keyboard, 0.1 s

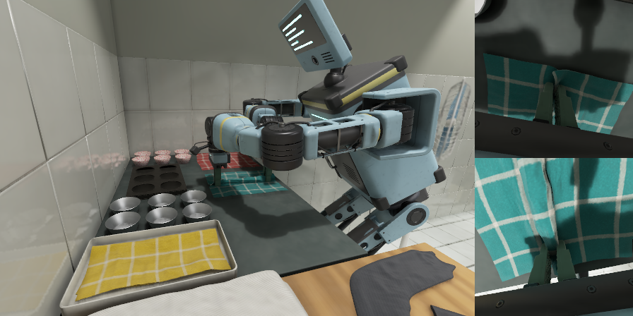R 126 341 819, -1 100 0, -28 -1 96, 10. L -65 342 768, 0 100 0, -27 0 96, 5. Base. Camera 357, 1 30 95, 100 -3 0

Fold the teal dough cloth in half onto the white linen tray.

R> r6 x4 L> d1 r6 s1 x5
